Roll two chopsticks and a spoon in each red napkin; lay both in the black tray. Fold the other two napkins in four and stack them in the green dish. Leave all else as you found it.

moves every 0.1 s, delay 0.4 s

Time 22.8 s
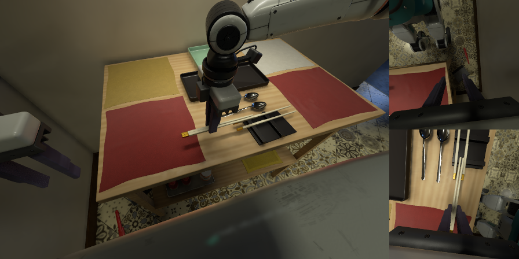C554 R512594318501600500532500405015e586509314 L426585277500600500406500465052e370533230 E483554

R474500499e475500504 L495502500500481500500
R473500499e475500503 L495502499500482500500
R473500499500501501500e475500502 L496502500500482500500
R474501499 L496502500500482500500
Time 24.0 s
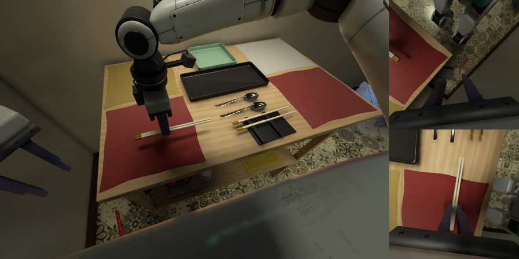C554 R476595316501600499530499405015e548511318 L420588277499600500468500405049e368534224 E483554

R478507498 L496502500500482500500
R482510498 L496502500501482500500
R487514499 L496502500501482500500e500498494
R492517500 L496502500500483500500e499498495
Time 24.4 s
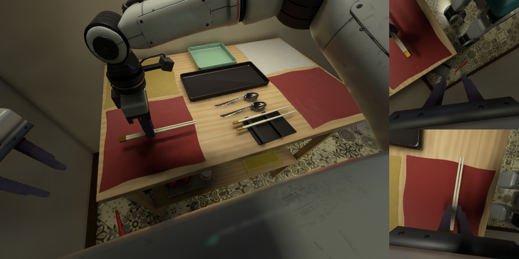C554 R464597315501600499530499405015e537513316 L418589276499600500496500400049e368534222 E483554

R497515500 L497501500500488500500e499498496
R500510500 L498501500500493500500
R500504500 L499500500500497500500
hold
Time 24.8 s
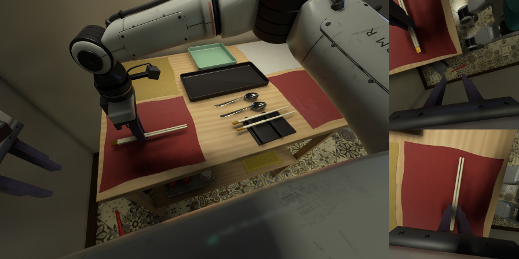C554 R458603314500600500530500405015e531517315 L416590277500600500523500403049e367534221 E483554

L500500500500500500500
hold
hold
R500500500
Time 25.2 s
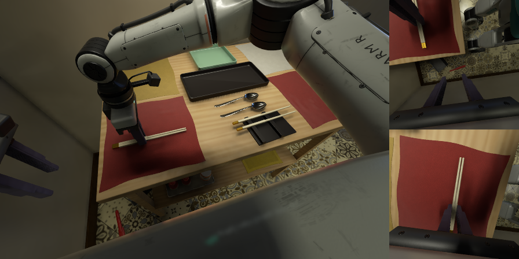C554 R458605314500600500530500405015e530518315 L416590276500600500530500405049e367534220 E483554

hold
hold
hold
hold
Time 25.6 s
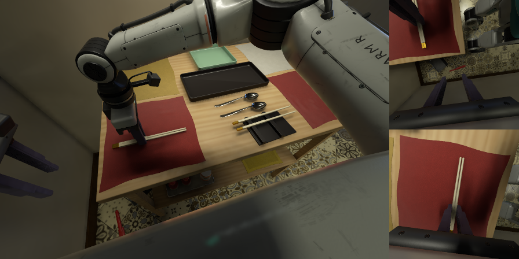C554 R458605314500600500530500405015e530518315 L416590276500600500530500405049e367534220 E483554

hold
hold
hold
hold
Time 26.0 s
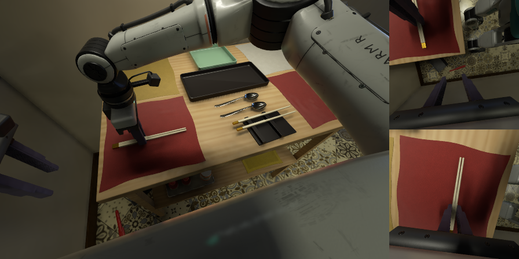C554 R458605314500600500530500405015e530518315 L416590276500600500530500405049e367534220 E483554

R500501499
R500501499501500500513
hold
R500500500
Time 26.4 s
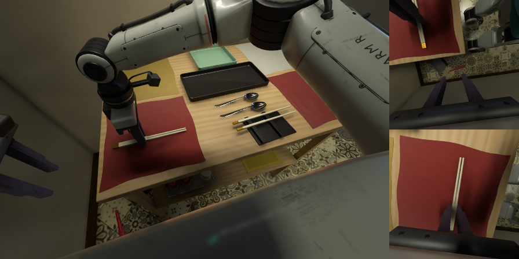C554 R458605314500600500530500405015e530518315 L416590276500600500530500405049e367534220 E483554

hold
hold
hold
R500495500
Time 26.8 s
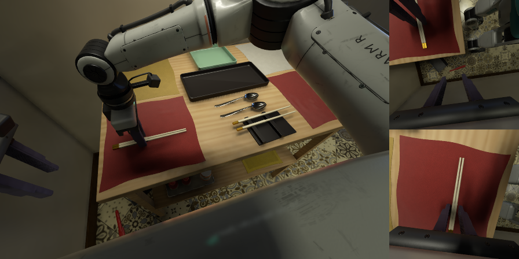C554 R458606314500600501530500405028e530518315 L416590276500600500530500405049e367534220 E483554

R500489500
R502482501499500500500
R506479503e507486499
R513483505e514486501
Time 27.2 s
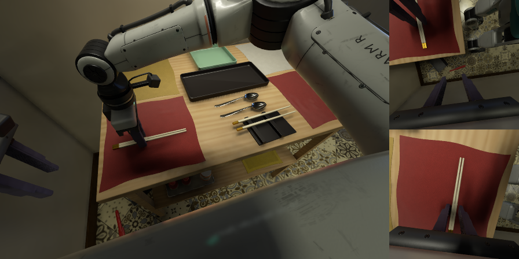C554 R458605314500600500530500405028e530518315 L416590276500600500530500405049e367534220 E483554

R521489507
R527494510
R530497512
R531499512
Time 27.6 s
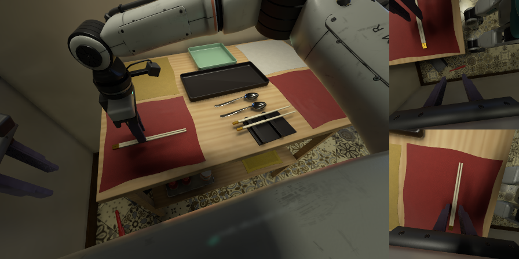C554 R461597315500600500530500405028e534513315 L416590276500600500530500405049e367534220 E483554

R531499511
R531498511e529496502
R531498511e529496501
R531499512e529497500
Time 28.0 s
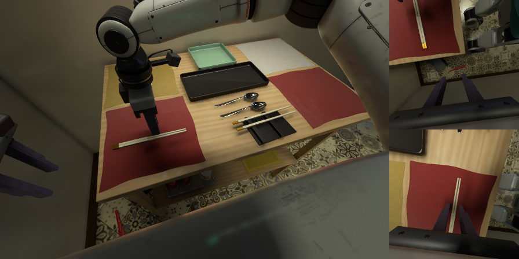C554 R473595320500600500530500405028e547512318 L416590276500600500530500405049e367534220 E483554

R531499512
R531499511
R532498511
R532498512
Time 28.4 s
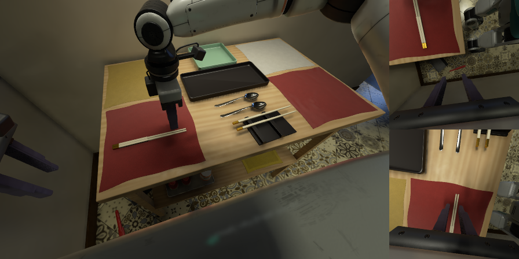C554 R487595325500600500530500405028e560510319 L416590277500600500530500405049e367534220 E483554

R531499512e527500495
R531499511e526500494
R531498511e526501493
R531499512e526502492
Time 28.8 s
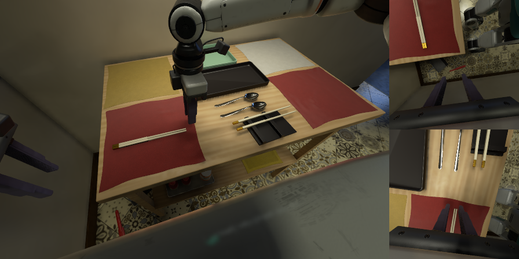C554 R500594330500600500530500405028e573511318 L416590276500600500530500405049e367534220 E483554

R531499512e526502491
R531498511
R531498511
R531499512
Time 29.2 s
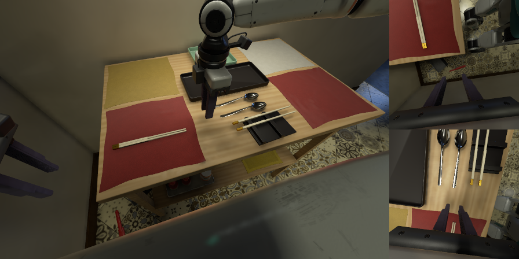C554 R514594335500600499530500405028e585512315 L416590276500600500530500405049e367534220 E483554

R531500512
R531501511
R531503510e519504489
R529506510e517503489
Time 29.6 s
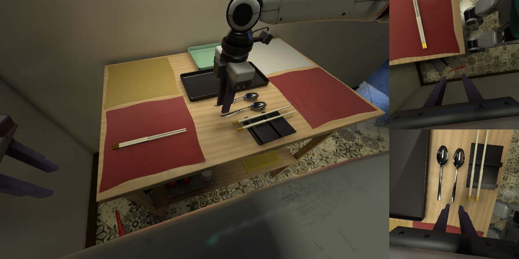C554 R527593340500600499530499405028e596514311 L416590276500600500530500405049e367534220 E483554

R527507509
R520506507
R512505504
R505502502
